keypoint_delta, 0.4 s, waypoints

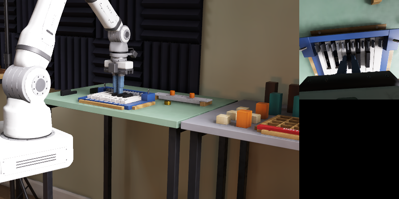R -117 296 1736, 0 100 -1, 83 0 -56, 11. Base. Camera 1119, 0 18 98, 100 -3 0

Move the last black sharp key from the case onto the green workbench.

R500484500504500497496500502
